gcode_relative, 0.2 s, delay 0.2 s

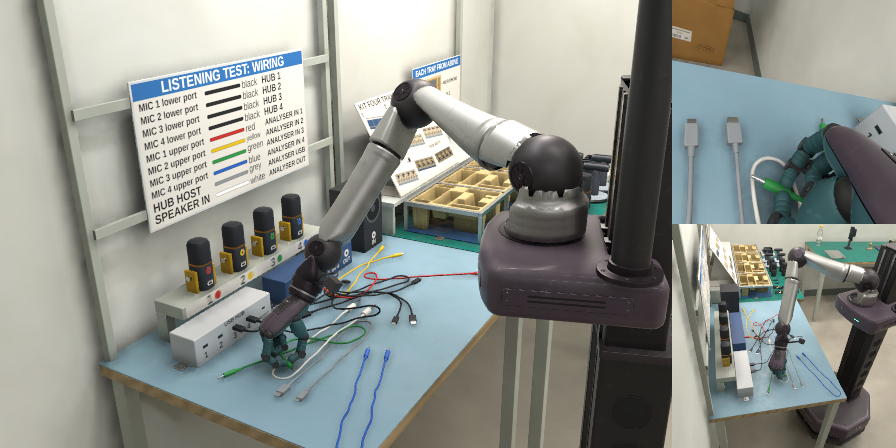R 523 41 4, -12 14 -98, 76 65 0, 0, tips 19 37 106, 19 55 107, 7 45 63, -10 43 56, -22 42 51. Base. Camera 93 1106 729, 27 -90 -35, -96 -27 -4

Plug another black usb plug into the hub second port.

G91 G1 X0.0 Y0.0 Z0.0 A0.0 B0.0 C0.0 S8.5
M100 (thumb) -0.1 -6.2 1.6
M100 (index) -0.6 7.4 -0.3
M100 (middle) 0.0 -1.0 3.1
M100 (ring) 0.1 -1.3 2.3
M100 (little) -0.6 -0.1 1.3
